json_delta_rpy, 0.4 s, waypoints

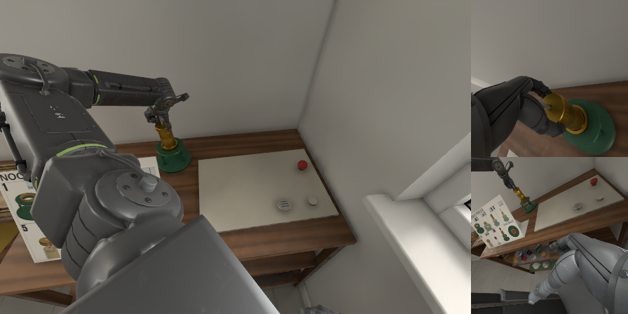R 204 -28 1015, -79 44 -42, 60 70 -39, 81, tips 13 -10 103, 18 89 104, 3 89 105, -11 90 102, -24 88 86. L 276 708 1021, -1 0 -100, 12 -99 0, 56, tips 13 -5 105, 20 -73 106, 5 -74 105, -8 -34 55, -18 -33 50. Base. Head 50 47. Camera 102 63 1501, 43 52 -73, 77 -64 0

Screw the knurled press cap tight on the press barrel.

{"right": {"position": {"x": -0.2, "y": -0.2, "z": 0.0}}, "left": {"position": {"x": -0.2, "y": -0.5, "z": -0.5}, "rotation": {"roll": -0.4, "pitch": -0.1, "yaw": -29.7}, "grip": 0.47, "thumb": {"thumb_x": 0.9, "thumb_y": -24.2, "thumb_z": -2.9}, "index": {"index_x": -1.0, "index_y": 10.7, "index_z": -1.0}, "middle": {"middle_x": -0.1, "middle_y": 13.1, "middle_z": -2.1}, "ring": {"ring_x": 0.0, "ring_y": 0.0, "ring_z": -3.0}, "little": {"little_x": 1.0, "little_y": 0.0, "little_z": -2.0}}, "head": {"pan": -0.1, "tilt": 0.0}}
